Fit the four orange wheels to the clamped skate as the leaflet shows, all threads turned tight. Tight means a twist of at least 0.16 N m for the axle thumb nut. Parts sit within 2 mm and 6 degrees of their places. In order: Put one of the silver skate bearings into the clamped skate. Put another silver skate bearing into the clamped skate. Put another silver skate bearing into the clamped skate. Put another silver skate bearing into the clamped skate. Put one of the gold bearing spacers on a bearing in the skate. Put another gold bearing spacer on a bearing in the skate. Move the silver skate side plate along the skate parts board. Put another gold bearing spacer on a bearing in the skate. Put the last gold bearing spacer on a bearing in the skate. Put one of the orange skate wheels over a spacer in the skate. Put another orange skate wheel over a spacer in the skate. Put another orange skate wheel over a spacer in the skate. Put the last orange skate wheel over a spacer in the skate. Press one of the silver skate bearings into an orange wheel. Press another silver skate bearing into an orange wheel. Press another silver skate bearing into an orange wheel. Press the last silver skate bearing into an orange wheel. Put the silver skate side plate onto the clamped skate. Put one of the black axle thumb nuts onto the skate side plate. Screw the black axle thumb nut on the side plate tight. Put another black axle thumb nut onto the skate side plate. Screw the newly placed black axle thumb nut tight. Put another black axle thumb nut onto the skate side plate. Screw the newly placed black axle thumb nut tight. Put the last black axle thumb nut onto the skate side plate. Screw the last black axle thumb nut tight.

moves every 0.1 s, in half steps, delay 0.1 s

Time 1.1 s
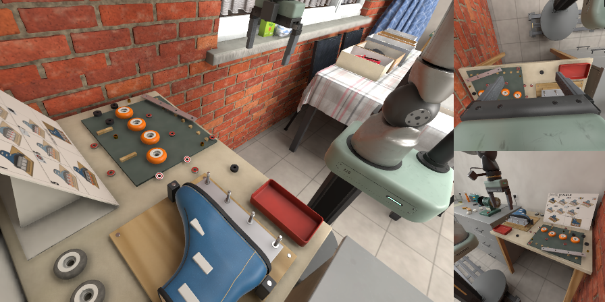C543 R537550398500600500572500430110e620464373

hold
B500495500
B500483500
B500467500
B499454500
B499448500
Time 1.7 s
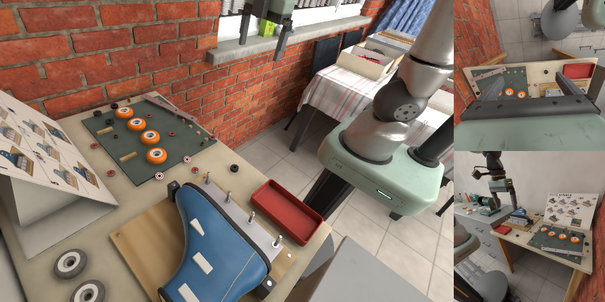C543 R530549404500600500571500430110e615464378

B500449500
B500456500
B500469500
B500486500
hold
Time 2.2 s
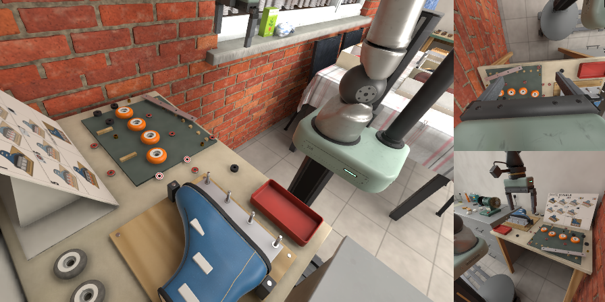C543 R513550421500600500571500430110e597464396

hold
hold
hold
hold
R487508507499500501500
R467516516497500503500
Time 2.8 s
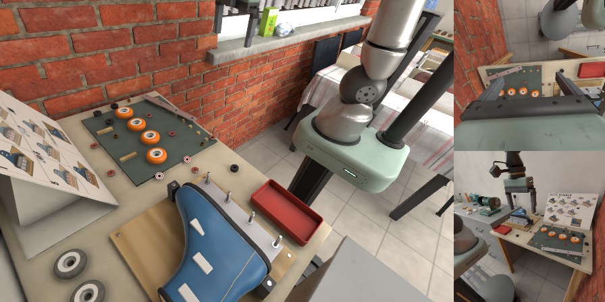C543 R514550420500600500571500430110e597464396

R446530526493502507500
R431544533487504513500
R424554537483504517500
R421560537483502517460
R424564534484504518460
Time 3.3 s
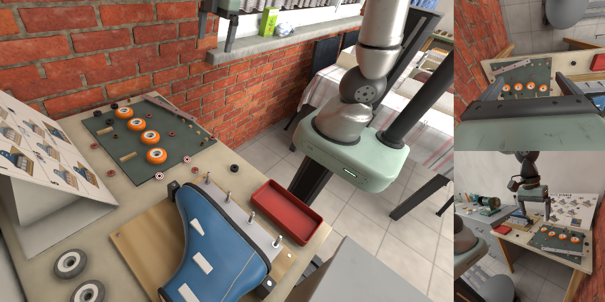C543 R499559427491599491570500429110e582468402

R428570533484504518460
R434574530483504520460
R436580527483504520464
R445586524484504518500
R452590520484504518500
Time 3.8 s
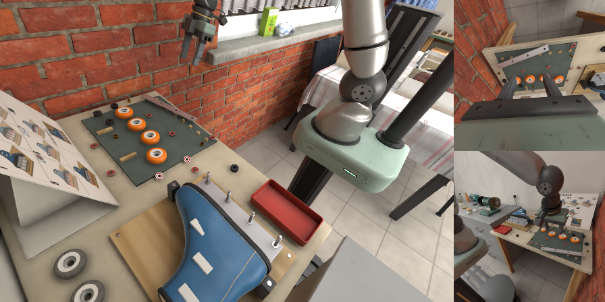C543 R479579436475594476568499426041e564478414

R462590516484504518500
R470588513484504518500
R480578506487502516500
R489564503492502511500
R496544499
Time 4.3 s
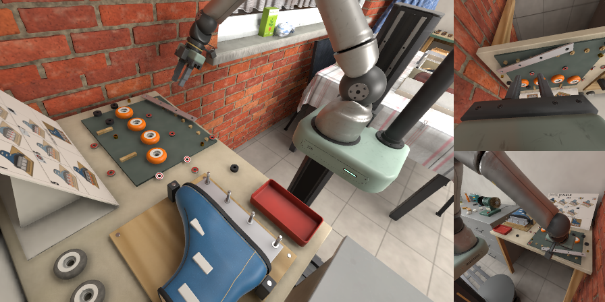C543 R470602440460585465566499424034e554492432

R499530499
R500516500500500503500
hold
R500498500500500500500
hold
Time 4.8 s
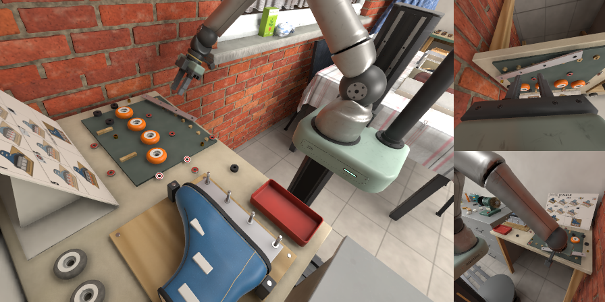C543 R469610440457583464565500424034e553496437

R500500500
R501502499499500501500
R501508499494500506500
R501516501489498511500
R501524504484496518500
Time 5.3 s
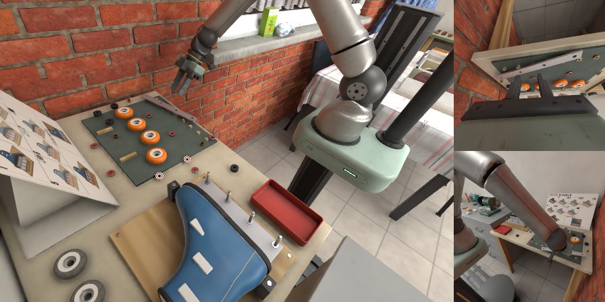C543 R469610439456582462565500424034e553497438

R501526501480496523500
R501522501482498518500
R501514501486498514500
R500506500
hold
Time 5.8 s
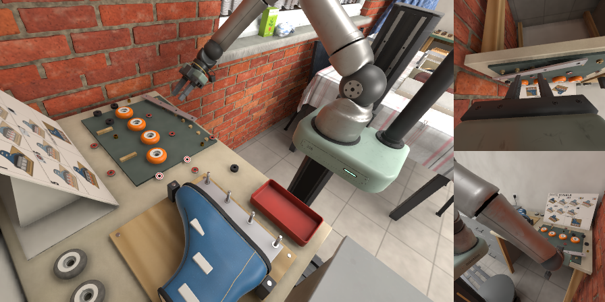C543 R469616440445567450567499426034e558508455

hold
hold
R490500490503502497500
R479498479507506493500
R475498475511510486500
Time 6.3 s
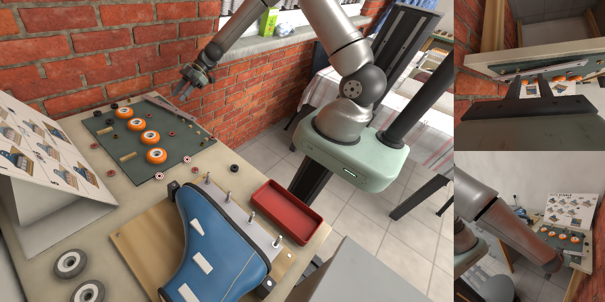C543 R469616440445567450567499426034e558508455

R475498477517516480500
R472498477520518475500
R473498476521518473500
R475498477518518473500
R476498479517518472500
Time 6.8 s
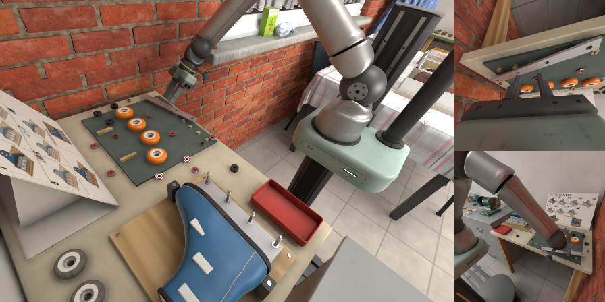C543 R461616433454583468556499417034e547500434

R475500477517518472500
R475498475517520472500
R477498475516520470500
R477500475513518470500
R479500476513518470500
